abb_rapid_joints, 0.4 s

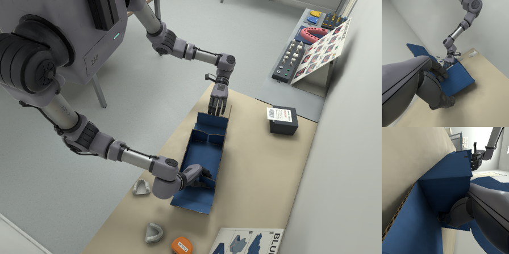R joints -10 -10 92 45 -55 -129, 427 -74 20, 69 9 -72, -5 100 7, 0, tips 13 40 123, 21 54 125, 5 52 126, -11 51 122, -29 53 109. L joints 5 27 71 100 -92 -102, 374 258 81, 3 -58 -81, -4 81 -58, 48, tips 15 -15 124, 23 -78 125, 5 -78 125, -14 -79 122, -35 -79 109. Torso joints 651. Base. Camera 479 -512 944, -16 59 -79, 96 29 3
T_ROB_R: MoveAbsJ [-9.6,-10.1,92.2,45.4,-54.8,-129.4], vmax, fine, tool0;
T_ROB_R: g_MoveTo 0.0;
T_ROB_R: Set_thumb [12.9,40.2,123.4];
T_ROB_R: Set_index [21.0,53.9,125.1];
T_ROB_R: Set_middle [5.0,51.9,125.9];
T_ROB_R: Set_ring [-11.1,50.9,121.8];
T_ROB_R: Set_little [-29.4,53.2,108.9];
T_ROB_L: MoveAbsJ [5.4,27.3,71.5,99.6,-92.0,-102.1], vmax, fine, tool0;
T_ROB_L: g_MoveTo 48.0;
T_ROB_L: Set_thumb [14.9,-15.3,124.1];
T_ROB_L: Set_index [23.3,-78.1,125.3];
T_ROB_L: Set_middle [5.0,-78.4,124.9];
T_ROB_L: Set_ring [-13.6,-78.5,121.8];
T_ROB_L: Set_little [-34.8,-79.3,108.9];
Set_torso [650.8];
Set_base [0.0,0.0,0.0];

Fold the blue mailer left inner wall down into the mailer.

T_ROB_R: MoveAbsJ [-9.8,-9.7,91.1,46.9,-53.9,-131.2], vmax, fine, tool0;
T_ROB_R: Set_thumb [17.2,58.2,116.5];
T_ROB_R: Set_index [19.9,44.1,121.2];
T_ROB_R: Set_middle [5.0,45.5,123.0];
T_ROB_R: Set_ring [-11.2,48.7,120.8];
T_ROB_R: Set_little [-29.2,53.3,108.9];
T_ROB_L: MoveAbsJ [1.0,22.6,86.7,95.5,-87.8,-91.3], vmax, fine, tool0;
T_ROB_L: g_MoveTo 57.3;
T_ROB_L: Set_thumb [14.8,-11.7,124.1];
T_ROB_L: Set_index [23.5,-81.9,125.3];
T_ROB_L: Set_middle [5.0,-82.4,124.9];
T_ROB_L: Set_ring [-13.8,-81.7,121.8];
T_ROB_L: Set_little [-35.2,-81.8,109.0];
Set_base [0.1,-0.2,0.0];
